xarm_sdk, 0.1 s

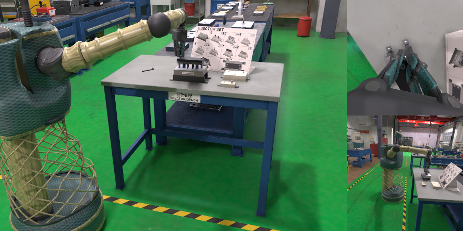R 837 -273 157, 1 6 -100, 98 -19 -1, 18. Base. Camera -621 -1765 706, 62 66 -42, 72 -69 -3
arm.set_servo_cartesian([837.0, -272.9, 156.6, -179.7, -3.5, 78.9])
arm.set_gripper_position(136)
base.move(0.0, 0.0, 0.0)

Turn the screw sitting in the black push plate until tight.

arm.set_servo_cartesian([839.2, -274.2, 157.1, -179.7, -3.6, 67.9])
arm.set_gripper_position(0)
base.move(0.1, 0.0, 0.0)
